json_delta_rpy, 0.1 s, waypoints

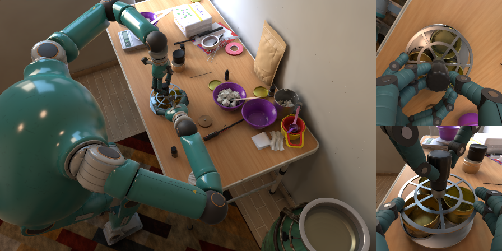R 448 50 64, 17 91 -37, 99 -14 9, 104, tips 0 -61 146, 12 60 147, -12 60 147. L 454 87 108, 1 0 -100, 88 47 1, 22, tips 0 20 145, 12 -19 146, -12 -20 147. Base. Camera 163 -665 1030, 25 49 -84, 85 -52 -5

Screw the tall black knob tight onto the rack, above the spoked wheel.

{"right": {"position": {"x": 0.0, "y": -1.3, "z": -5.0}, "rotation": {"roll": -0.9, "pitch": 0.2, "yaw": -0.1}, "thumb": {"thumb_x": 0.0, "thumb_y": 0.1, "thumb_z": -0.6}, "index": {"index_x": 0.0, "index_y": 0.3, "index_z": -0.1}, "middle": {"middle_x": 0.0, "middle_y": -0.6, "middle_z": 0.3}}, "left": {"position": {"x": 0.3, "y": 0.2, "z": 0.8}, "rotation": {"roll": 0.2, "pitch": 0.2, "yaw": -26.9}, "grip": 0.06, "thumb": {"thumb_x": 0.0, "thumb_y": -15.7, "thumb_z": -6.7}, "index": {"index_x": 0.0, "index_y": 11.4, "index_z": -3.8}, "middle": {"middle_x": 0.0, "middle_y": 13.8, "middle_z": -5.1}}, "base": {"forward": -0.1, "left": -0.1, "turn_left": 0.0}}
